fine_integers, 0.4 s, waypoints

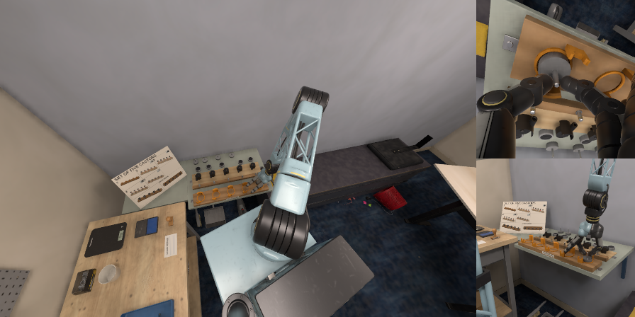R 469 -277 935, 18 13 -98, -12 99 11, 9, tips 0 -16 174, 30 109 170, 0 16 178, -30 109 170. Base. Camera 6 168 2049, 54 -28 -79, -47 -89 0
46877,-27731,93491,-1675,29451,1811,872,0,-1567,17448,3034,10864,16989,0,1635,17757,-3034,10871,16984,0,0,0

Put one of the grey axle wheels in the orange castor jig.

47062,-27808,96093,-1691,29440,1801,2316,0,-2761,17635,3034,11762,16308,0,2021,17757,-3034,11816,16269,0,0,-5
